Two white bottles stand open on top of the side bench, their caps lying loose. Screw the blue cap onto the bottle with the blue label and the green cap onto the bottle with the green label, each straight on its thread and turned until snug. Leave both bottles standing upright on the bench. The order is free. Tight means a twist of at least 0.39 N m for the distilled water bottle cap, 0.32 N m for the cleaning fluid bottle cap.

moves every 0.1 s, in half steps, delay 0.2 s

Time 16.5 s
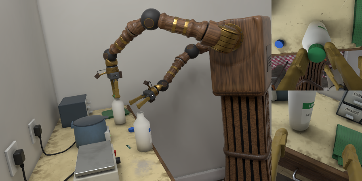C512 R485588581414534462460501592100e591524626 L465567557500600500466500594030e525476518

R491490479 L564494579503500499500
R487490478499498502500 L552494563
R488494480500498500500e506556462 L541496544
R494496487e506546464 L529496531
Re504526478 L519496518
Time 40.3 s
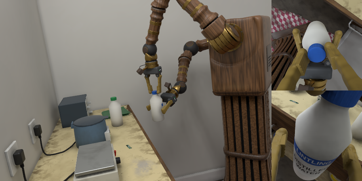C512 R513588542426534442439500579100e588519619 L516566545500600500418500557030e550445517

R503496497500500500460
R503496497499500502490
R503496497499500502490
R503496497500500500490
hold
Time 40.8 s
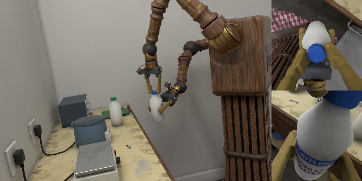C512 R513588542426535443439500579062e588519619 L516566545500600500418500557030e550445517

hold
hold
hold
hold
L503496497498510499500
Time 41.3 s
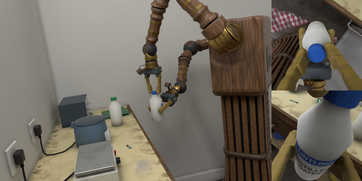C512 R513588542426535443439500579062e588518619 L516566545500600501418499557030e550445517

L503496497498520499500
L503496497498528499500
L503496497498530499500
L503496497498530499500
L503496497498530499500
